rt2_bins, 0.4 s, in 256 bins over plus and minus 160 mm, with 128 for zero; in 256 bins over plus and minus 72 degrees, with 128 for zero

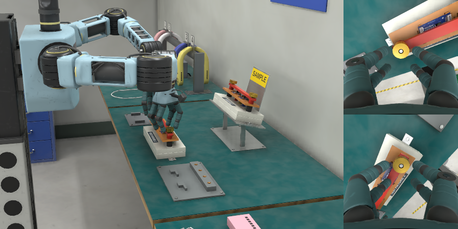R 404 -86 904, 0 0 -100, -87 -50 0, 38, tips 19 -27 131, 19 28 131, -19 27 131, -19 -27 131. L 394 96 904, 0 0 -100, -41 -91 0, 38, tips 19 27 131, 19 -27 131, -19 -27 131, -19 27 131. Base. Camera 80 -1548 1436, 22 92 -31, 97 -23 0

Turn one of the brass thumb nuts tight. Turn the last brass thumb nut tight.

0 123 118 128 128 128 210 168 128 128 128 128 128 128 128 128 128 128 128 128 131 116 128 128 128 211 168 128 128 128 128 128 128 128 128 128 128 128 128 128 128 128
